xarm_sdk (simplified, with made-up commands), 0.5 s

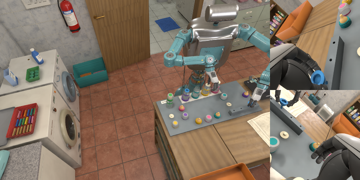R 458 -85 1015, -1 0 -100, 98 22 -1, 50, tips 13 13 124, 21 79 126, 4 78 126. L 603 170 955, 0 0 -100, -84 54 0, 28, tips 15 -23 125, 21 -66 126, 4 -66 126. Base. Camera 1315 -613 2063, -64 -5 -76, 3 100 -9
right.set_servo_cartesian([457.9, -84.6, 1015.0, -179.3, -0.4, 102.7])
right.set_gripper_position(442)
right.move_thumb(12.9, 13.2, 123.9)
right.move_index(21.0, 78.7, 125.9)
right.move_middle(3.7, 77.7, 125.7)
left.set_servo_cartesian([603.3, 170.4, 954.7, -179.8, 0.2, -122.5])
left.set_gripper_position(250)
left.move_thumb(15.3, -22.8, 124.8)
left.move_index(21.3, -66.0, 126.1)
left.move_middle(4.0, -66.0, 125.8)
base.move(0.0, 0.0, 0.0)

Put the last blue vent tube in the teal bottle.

right.set_servo_cartesian([457.1, -88.9, 1024.8, -180.0, 0.0, 102.2])
right.set_gripper_position(414)
right.move_thumb(17.0, 16.3, 124.8)
right.move_index(20.9, 78.9, 125.9)
right.move_middle(3.8, 77.9, 125.7)
left.set_servo_cartesian([603.4, 167.6, 1005.2, -180.2, 0.0, -122.5])
left.set_gripper_position(111)
left.move_thumb(15.4, -26.3, 123.7)
left.move_index(21.3, -63.3, 125.0)
left.move_middle(4.0, -67.0, 124.8)
